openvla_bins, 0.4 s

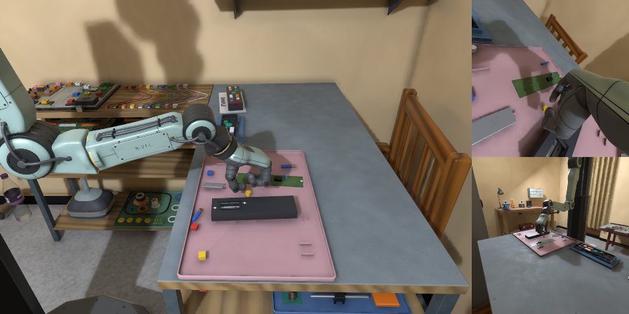R 36 85 874, 4 85 53, 91 -25 33, 5, tips 22 39 129, 24 74 131, 8 53 89, -13 48 79. Camera 1359, -3 -85 -52

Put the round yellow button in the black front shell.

128 138 134 129 129 127 12 128 128 128 128 128 128 128 128 128 128 128 128
